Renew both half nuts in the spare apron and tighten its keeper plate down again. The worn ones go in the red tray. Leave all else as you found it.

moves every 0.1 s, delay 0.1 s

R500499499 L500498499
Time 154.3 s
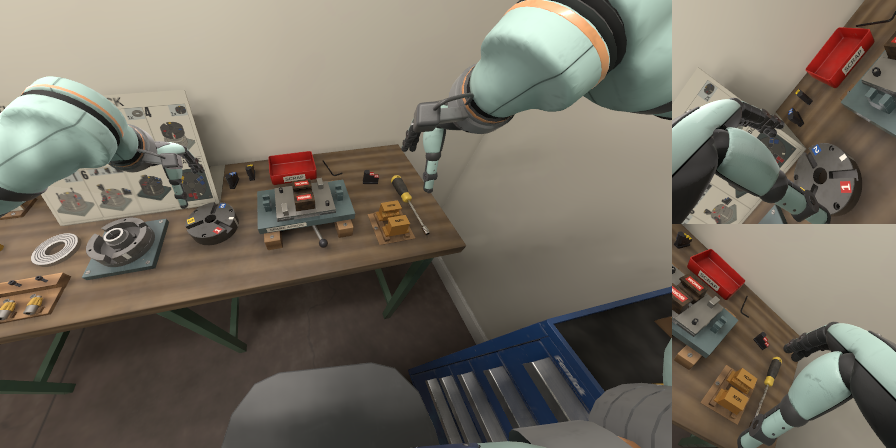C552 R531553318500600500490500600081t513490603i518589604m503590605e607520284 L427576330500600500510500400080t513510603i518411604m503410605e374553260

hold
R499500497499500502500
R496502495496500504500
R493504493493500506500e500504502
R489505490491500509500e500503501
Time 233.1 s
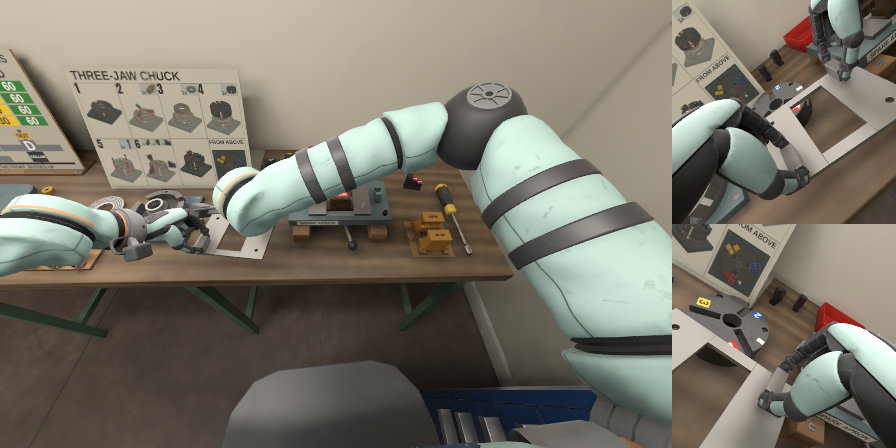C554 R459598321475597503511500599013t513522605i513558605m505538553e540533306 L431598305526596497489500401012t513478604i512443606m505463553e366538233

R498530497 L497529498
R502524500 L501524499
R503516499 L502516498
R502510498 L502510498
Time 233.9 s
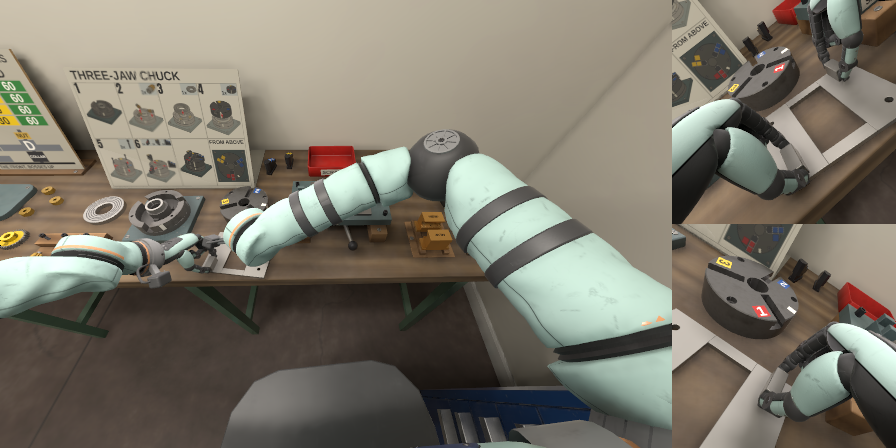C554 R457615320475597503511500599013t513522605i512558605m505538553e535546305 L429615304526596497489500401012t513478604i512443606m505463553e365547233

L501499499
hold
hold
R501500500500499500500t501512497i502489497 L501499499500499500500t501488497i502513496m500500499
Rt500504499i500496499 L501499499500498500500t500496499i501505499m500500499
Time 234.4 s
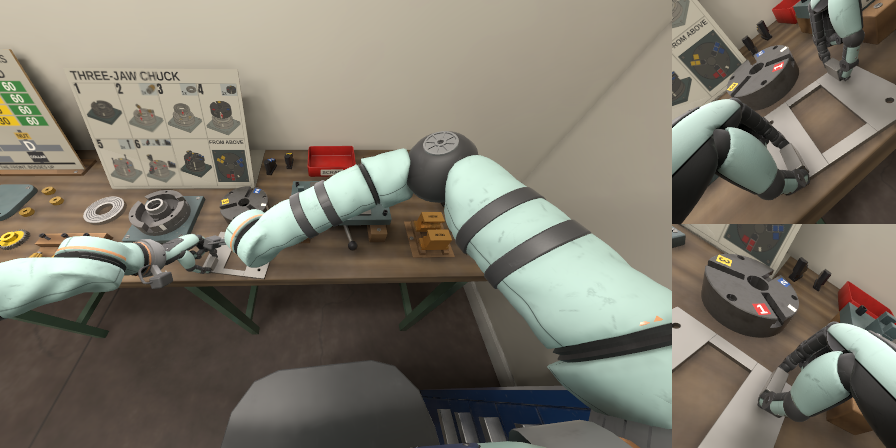C554 R457616320475597503511500599013t513522605i512557605m505538553e534547305 L429616304526597497489500401012t513478604i512443606m505463553e365548233

R501499499t500499500i500501500 L501498499500499500500t500501500i500499500m500500501
R501497499500501500500t500499500i500501500 L501497499500501500500t500501500i500499500m500500501
R501491499t500498500i500502500 L501491499500502500500t500502500i500498500
R501485499t500498500i500502500 L501485499t500502500i500498500
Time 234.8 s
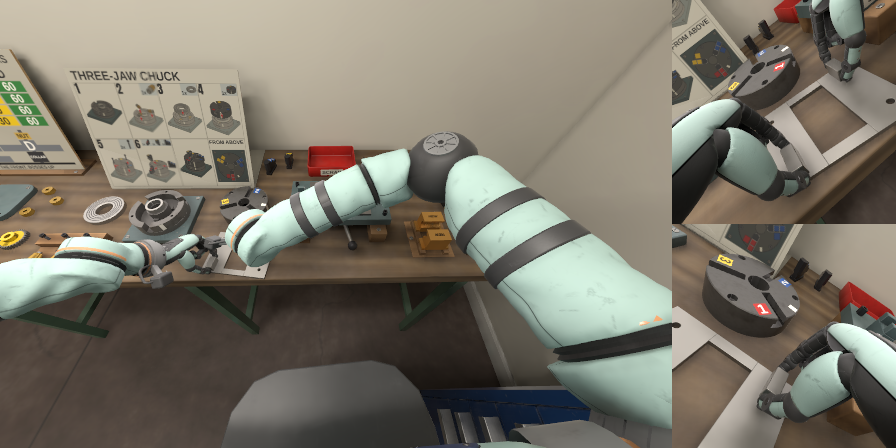C554 R457616320475597503511500599015t513521605i512559605m505538553e534547305 L429616304526596497489500401015t512480604i512441606m505463554e365548233

R501481499t500493500i500505500m500500501 L501481499t500506500i500494500m500500501
R502478499t500490500i500509500m500499504e501484500 L502478499t500509500i500491500m500501504
R503473500t500492500i500507500m500500505 L504473500m500501506
R507469503m500500505 L507469502m500501506
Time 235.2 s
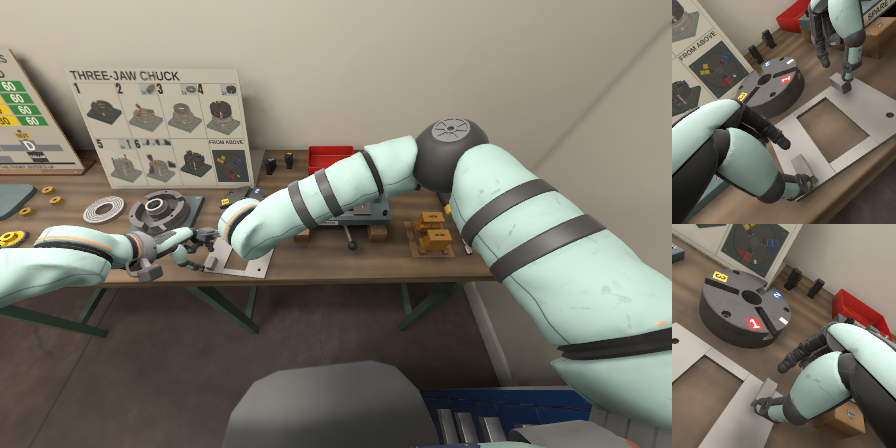C554 R457608320475597503511500599023t513515605i512564605m505537554e535541305 L429608304526596497488500401022t512485604i512436606m505463555e365542232

R518470509500499500500m500500505 L519470508500499500500m500500505
R529472516500498500500m500499504 L531472514500498500500
R534473520500498500500 L536473517500497501500e509513539
R535475519500498500500m500500502 L536475517
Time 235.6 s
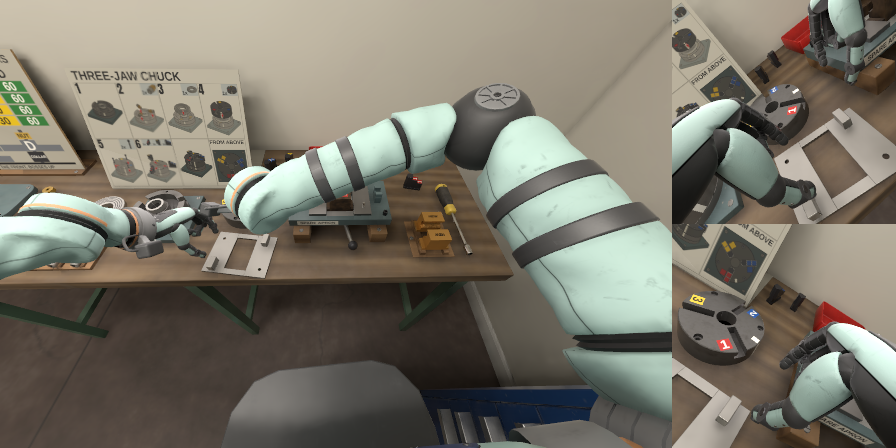C554 R464596325474597503510499600029t513511605i512568605m505537561e545533307 L436596308526596497490500400029t512490604i512432606m505464561e367542239

R531478515500498500500m500500501 L532478514500498500500
R525482512500498500500 L526481511
R517486509 L518486508501499500500
R510491505 L511491504501499500500
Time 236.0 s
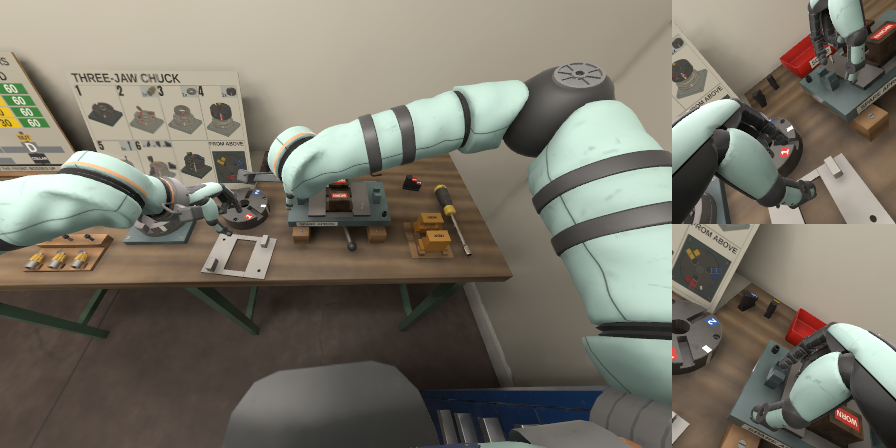C554 R477587332474597502506500600029t513510605i512568605m505537562e560529306 L449587315525597498493499400029t512490604i512432606m505464562e372545255

R505495502 L506495501
hold
hold
hold
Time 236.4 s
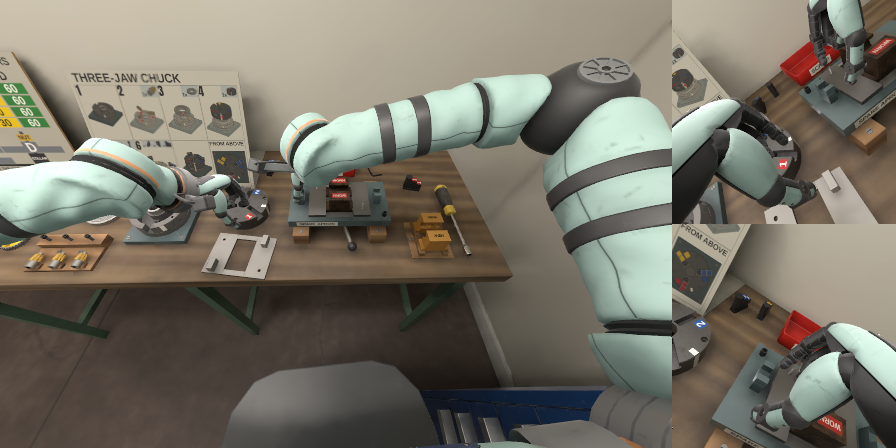C554 R480585334474597502506500600029t513510605i512568605m505536562e563528306 L452585317526597498494500400029t512490604i512432606m505464562e374546258

Rt500498500i501503501m500500504
Rt500492501i503510501m499504519
Rt500484500i504514501m499524537
Rt500482498i505517498m500546537
Rt500486497i502512497m501545524
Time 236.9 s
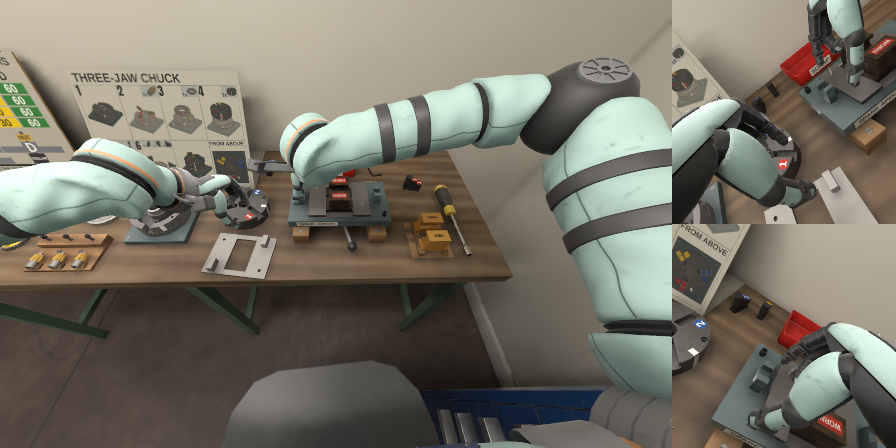C554 R480585334474597502506500600043t513503606i515577606m504540581e563528306 L452585317526597498494500400029t512490604i512432606m505464562e374546258

Ri504506498m501534507
Rm501516501
Rt500499500
Rm500503500
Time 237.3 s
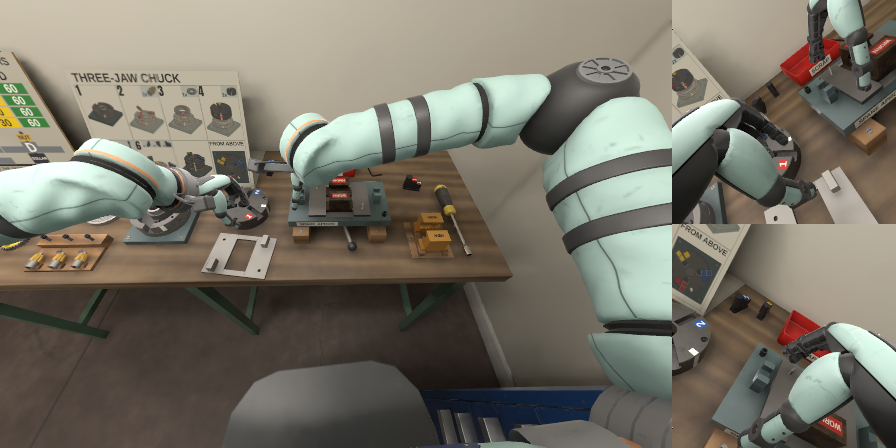C554 R480585334474597502506500600081t513490603i519585605m505587605e563528306 L452585317526597498494500400029t512490604i512432606m505464562e374546258

hold
hold
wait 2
R504498499500495499500t500508501i500499500m500497500 L502496506501505501500
R506497500501489499500t500509501i500493500m500491500 L505494514502511503500
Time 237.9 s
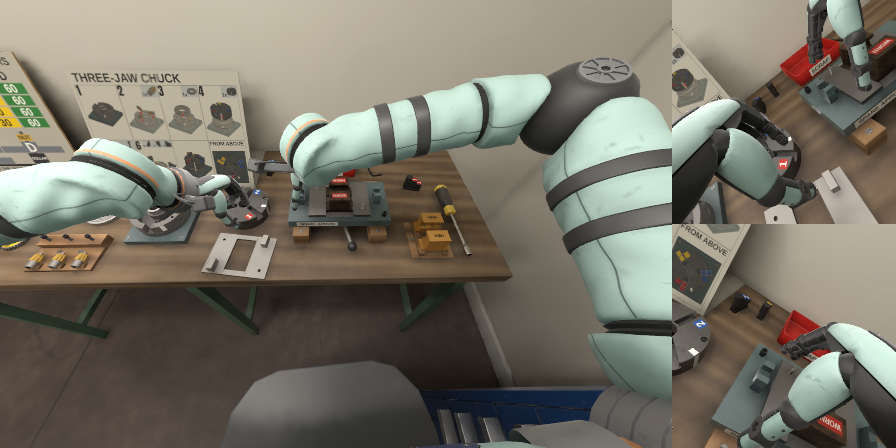C554 R480585334474597502505500600081t513490603i520585606m505590605e563528306 L452585317525597498493500400029t512490604i512432606m505464562e374546258

R510496501502481498500t500508501i500493500m500488500 L508491523503518506500
R514495502503473497500t500504500i500496499m500499500 L510488532504524508500
R517494502504468496500t500507501i500503500m500499500 L511486537504529509500
R518493502505464496500t500502500i500501500m500498500 L511485539505531509500
